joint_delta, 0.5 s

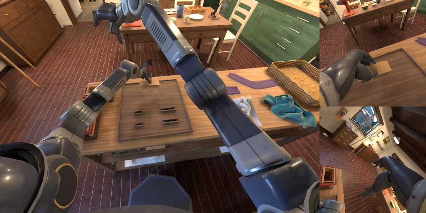R joints -25 91 -36 31 60 -51 -34, 634 282 454, 40 38 -84, 23 84 49, 96, tips 15 -12 123, 21 106 124, 4 106 125, -13 107 122, -28 104 102. L joints 25 62 -63 54 46 -51 47, 717 142 133, 9 -41 -91, -97 -26 2, 20, tips 15 -35 125, 23 -70 125, 3 -70 124, -12 -83 122, -27 -84 109. Torso joints 579. Base. Camera 109 10 671, 59 6 -80, 11 -99 0

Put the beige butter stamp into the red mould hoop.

R501499500502500500500500t500500500i500500500r500500500 L646490527531608463332485t501484495i499508498m500507497r500500500l500499500 B500500500
